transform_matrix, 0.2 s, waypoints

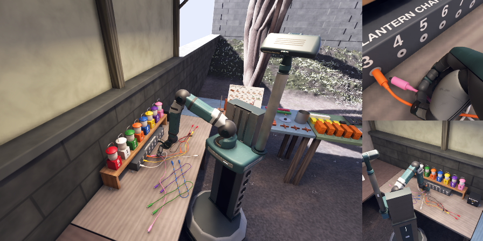R 344 -421 782, 63 5 -77, -39 -84 -37, 0, tips 17 36 106, 19 50 108, 6 44 66. Base. Camera 815 560 1752, -51 -70 -51, -82 58 2
matrix: 0.670 -0.390 0.631 0.344 -0.535 -0.844 0.047 -0.421 0.514 -0.369 -0.774 0.782; gripper: 0.000; thumb: 0.017 0.036 0.106; index: 0.019 0.050 0.108; middle: 0.006 0.044 0.066
base: 0.000 0.000 0.000

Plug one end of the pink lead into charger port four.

matrix: 0.773 -0.278 0.571 0.355 -0.405 -0.908 0.106 -0.403 0.489 -0.313 -0.814 0.803; thumb: 0.017 0.040 0.105; index: 0.020 0.045 0.105; middle: 0.006 0.045 0.064
base: 0.000 0.000 0.001
